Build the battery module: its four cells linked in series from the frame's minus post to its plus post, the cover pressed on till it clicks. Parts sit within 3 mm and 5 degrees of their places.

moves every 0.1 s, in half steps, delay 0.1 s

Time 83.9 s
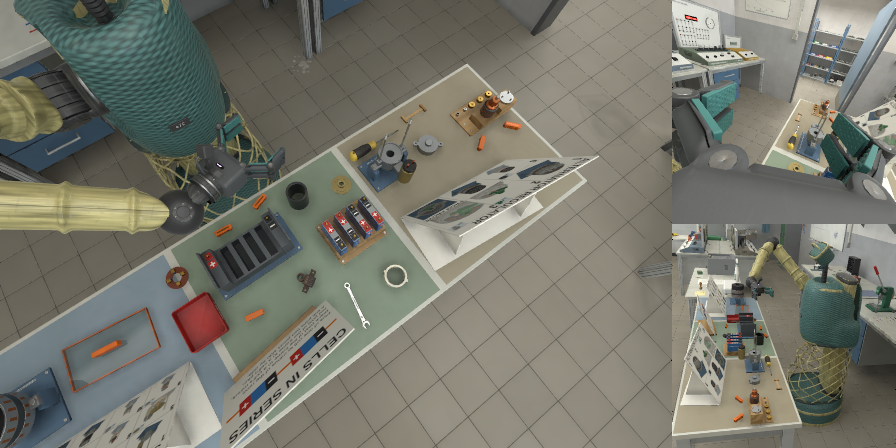C572 R461650349560513579579508439112e322585294

hold
R502500500
R508502497500502502500
R518502495498506502500
R531504490498510504500
R543508483498514506500e520502499
R553510479499518508500e524504498
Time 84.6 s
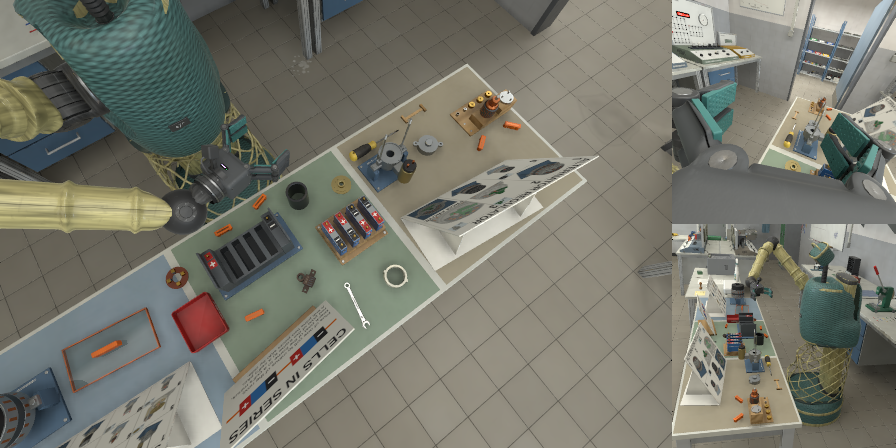C572 R466651347563515576576509435112e326585294

R560512474497522510500e528502500
R570514469497526512500e534500502
R578518463497530514500e540500501
R581520459497534516500e544502503
R585522456497536516500e548504503
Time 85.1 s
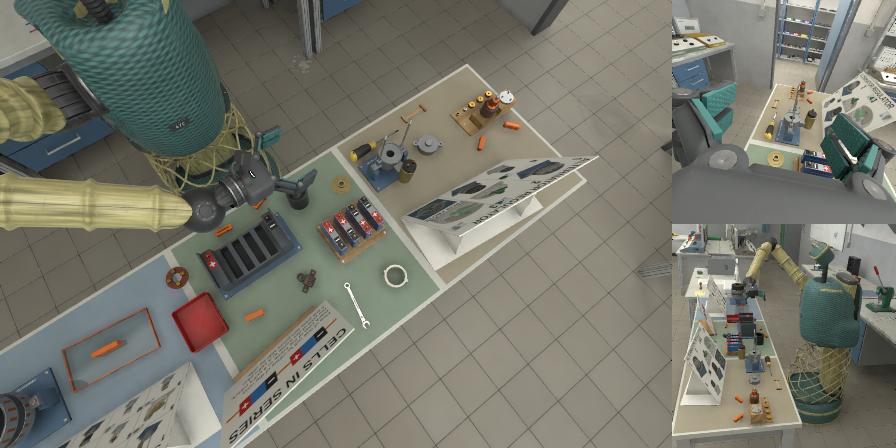C572 R484655339576524560558515420112e336585295

R585526454497538518500e552506505
R585528450499542520500e554508504
R583530450499544522500e556510504
R577534451500544524500e560512504
R571536453502544524500e560518502
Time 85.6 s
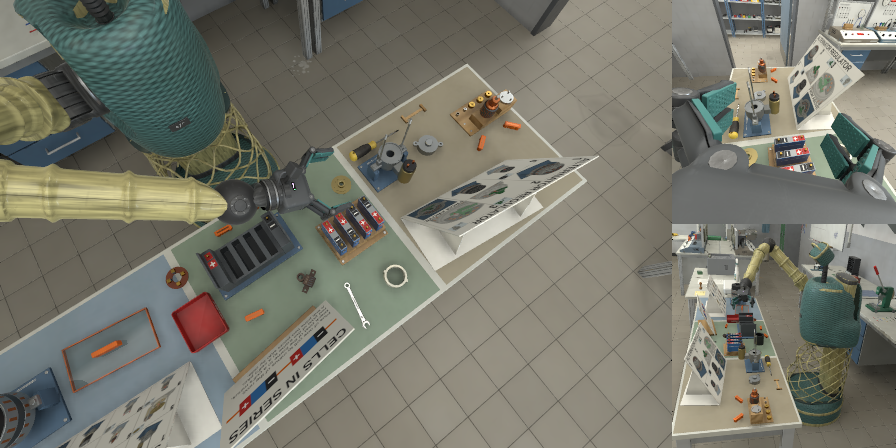C572 R506663326587540530523522405112e352586298

R565536456502544524500
R556538460502544526500e560526500
R546538465504544528500e560524504
R538538473504544528500e563522510
R531542482504542528500e565520516
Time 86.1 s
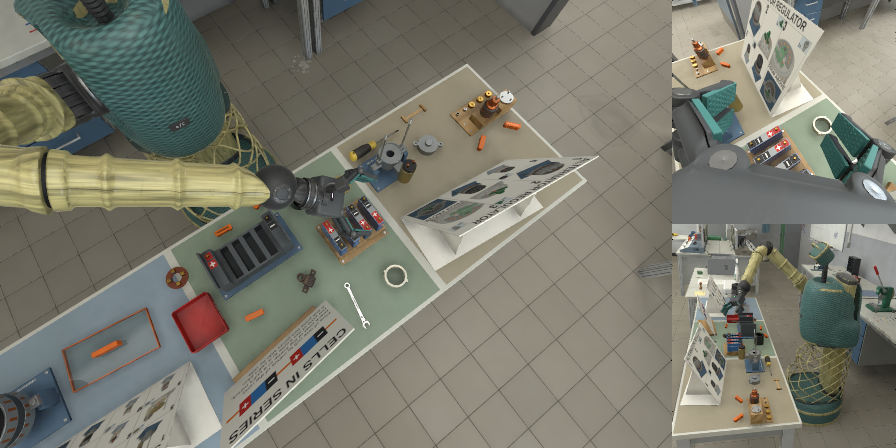C572 R522673315580560499479526406112e369591300

R521542491504540530500e564516522
R512540497504538530500e562516522
R506536506504534528500e558516522
R501534510504532528500e554516523
R495532516504530528500e552518523
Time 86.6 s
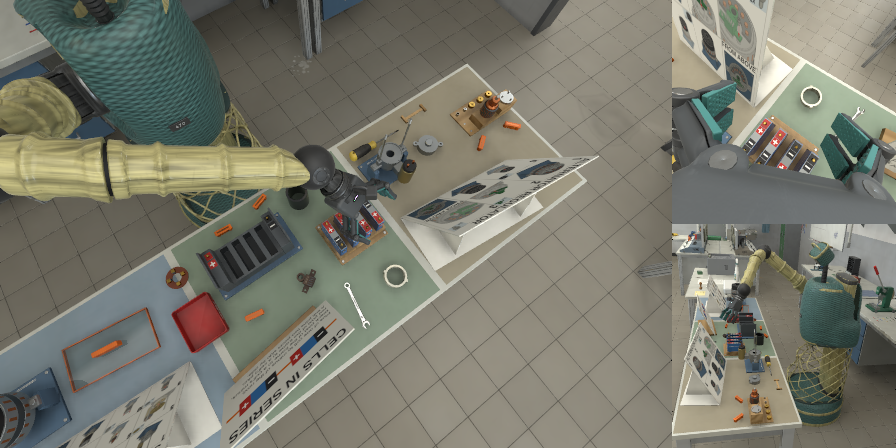C572 R526684314557579478443520420112e385596305

R493526520504526526500e545518519
R489524523504522524500e541518517
R489520523503520522500e537516518
R489516523503518520500e533514516
R489512521503514518500e529512514
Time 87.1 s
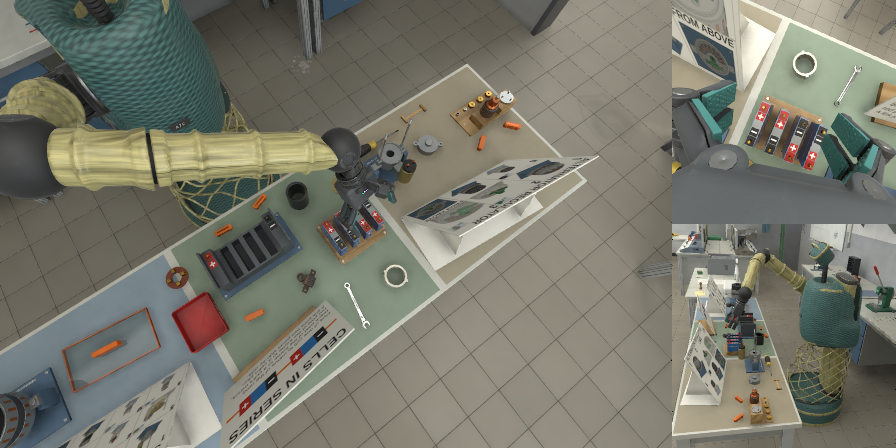C572 R523691319533590472424508435112e395601310

R491510519503512514500e523510511
R493508516501508510500e517508509
R495504510501506508500e512506505
R496502506
R498500502
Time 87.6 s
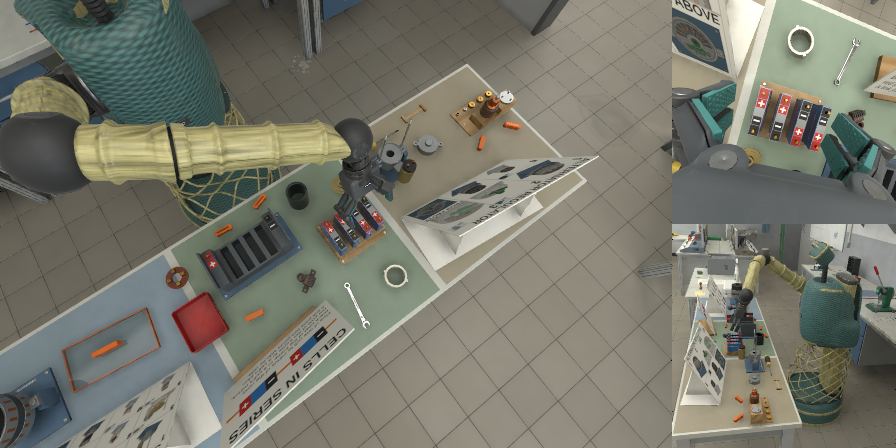C572 R521693323521593471418500442112e399602311

hold
hold
hold
R498514502500500500460
R494528504500500502460
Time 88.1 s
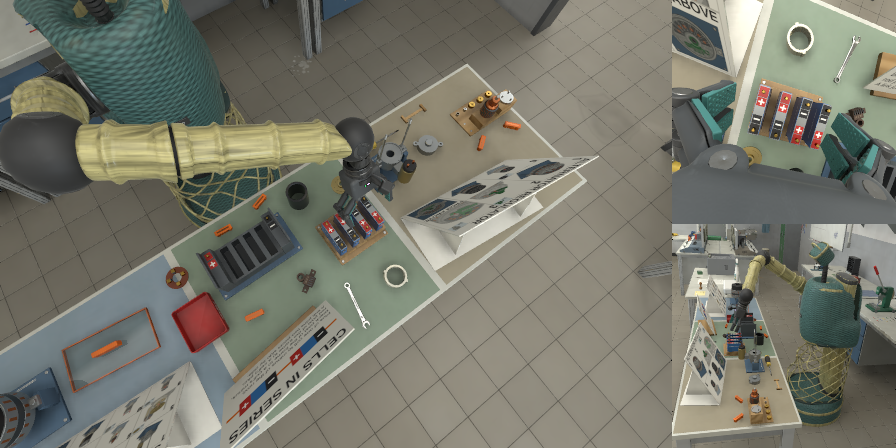C572 R521694324521594471418500442110e399603311

R490536507500500502460
R489536509500500500460
R487536511500500500463
R487536509
R490540507
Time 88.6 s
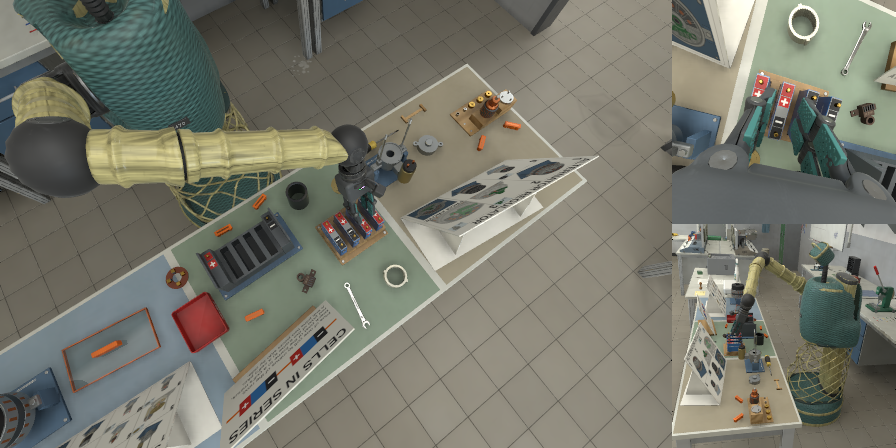C572 R518704326520594471418499443032e400605311

R496540504
R500538502
R500534500
R498526500
R498516500
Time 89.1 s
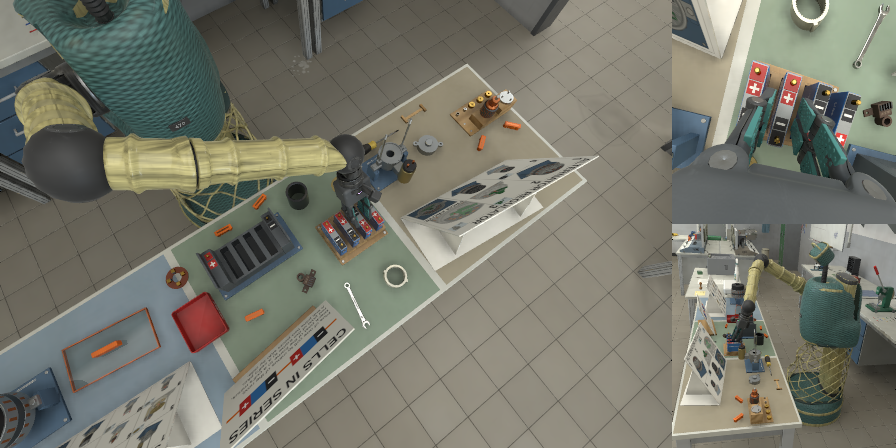C572 R518713326520594471418499443032e403608310

R500508500
hold
hold
R500498500500500500468
hold
hold
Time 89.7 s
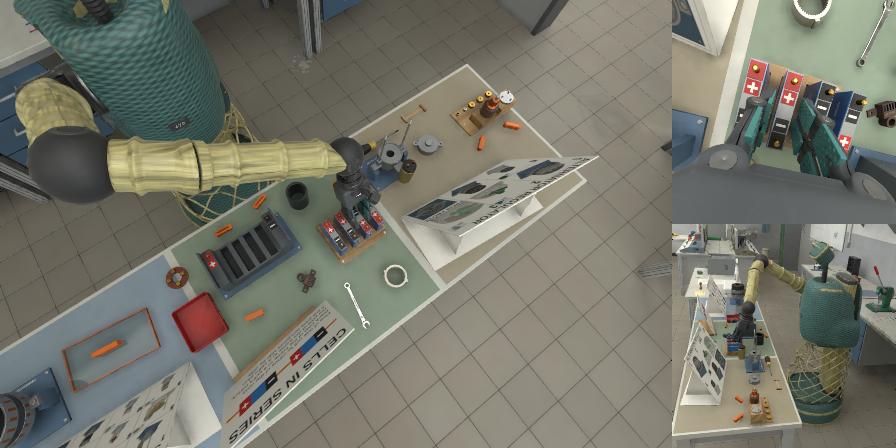C572 R518714326520594471418500443029e403609310

hold
hold
hold
R500482500
R500460500
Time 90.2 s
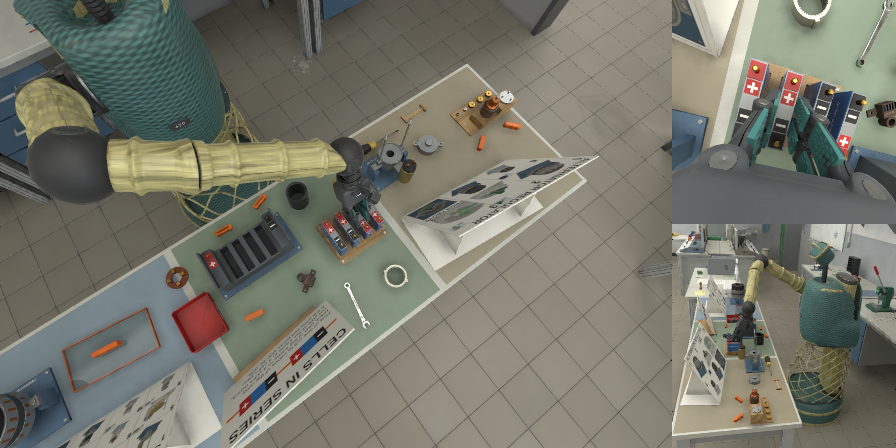C572 R518713326520594471418499443022e403609310

R500434502
R498418502
R500402500
R494398498
R467412492
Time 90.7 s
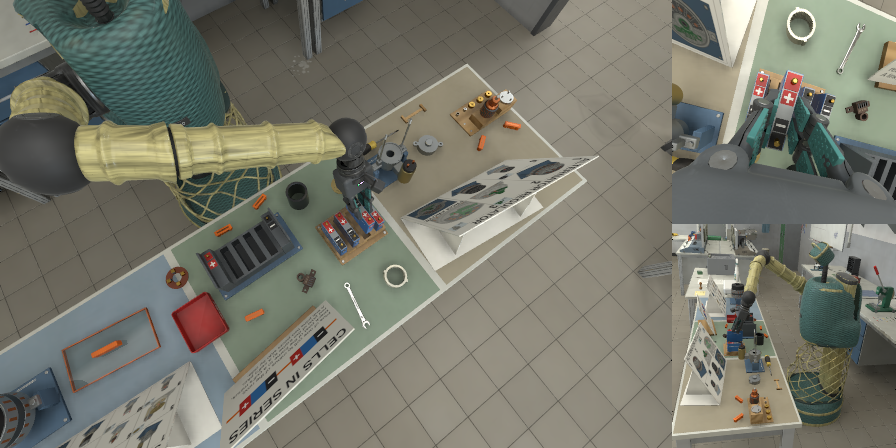C572 R517691326520594471418500443022e396600311

R433436484500502502500
R410460480502502502500
R400478478
R396490479502500502500
R392492479504500504500
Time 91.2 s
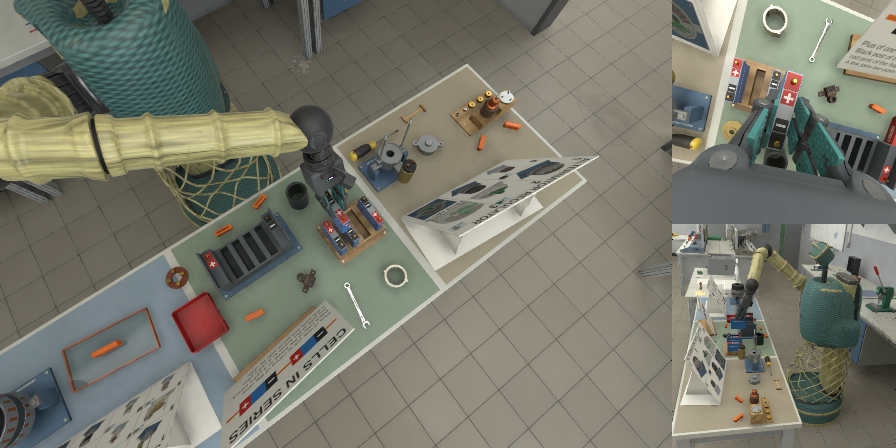C572 R494681321519594472418500443022e375590304

R392492477
R396494477502500504500
R396494479502500504500
R396494479504500504500
R394502477
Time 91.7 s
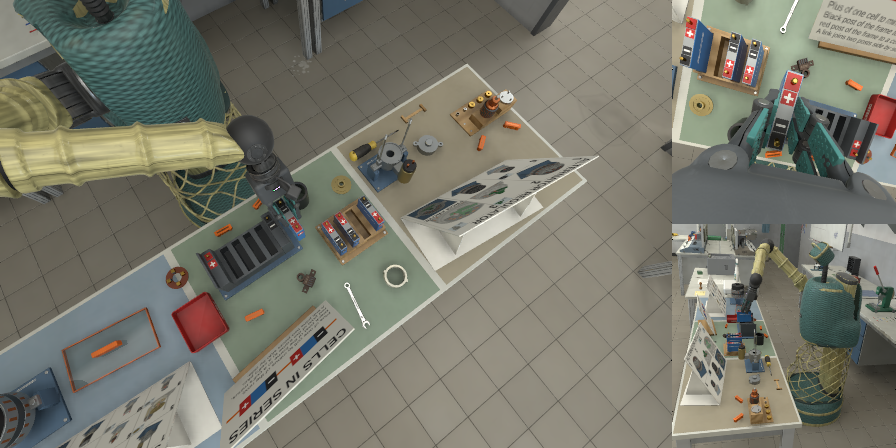C572 R466680315517595475418500443022e348586296

R398516479
R425542487502500502500
R457564493
R482572495
R494562500
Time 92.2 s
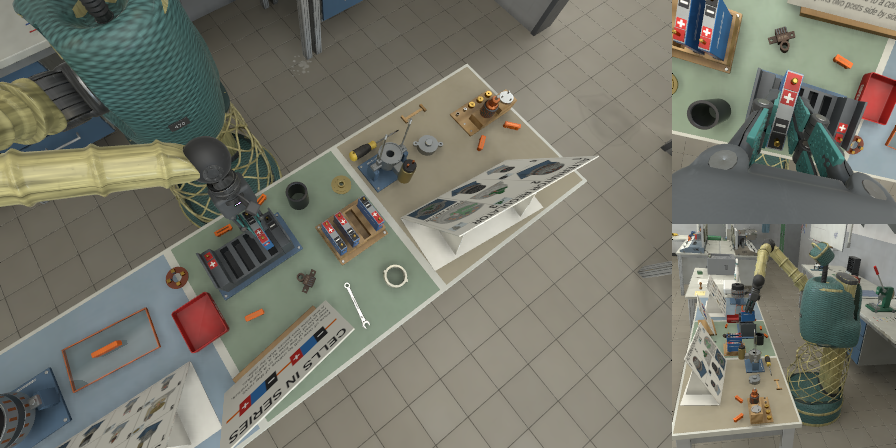C572 R450692311516596476418500443022e336590290

R498542502
R500524502
hold
R498502502
hold
